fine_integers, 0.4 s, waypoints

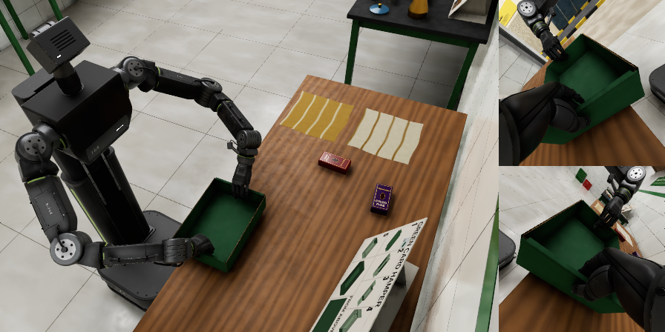R 531 -108 869, 0 1 -100, 1 100 1, 5, tips 12 28 104, 18 45 106, 3 47 104, -10 48 102, -24 49 92. L 507 181 870, 0 0 -100, -18 98 0, 18, tips 13 -33 104, 17 -75 107, 4 -52 106, -11 -62 102, -23 -64 91. Base. Camera 1095 -561 2075, -39 54 -75, 85 52 -7
53131,-10786,86942,233,31393,89,526,1248,2803,10443,1824,4457,10555,299,4722,10430,-1030,4768,10217,-2366,4873,9153,50725,18099,87024,-2842,31242,68,1784,1298,-3298,10368,1715,-7533,10716,402,-5150,10560,-1078,-6150,10170,-2312,-6399,9149,0,0,0

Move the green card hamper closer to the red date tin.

53223,-10455,86946,270,31397,32,0,1469,4633,9754,1699,3468,10153,334,4462,10284,-1043,4481,10137,-2356,4740,9114,50806,18385,86901,-2874,31260,14,326,1464,-4633,9791,1718,-7538,10715,410,-4285,10230,-1079,-6225,10170,-2319,-6380,9150,2299,9605,-16
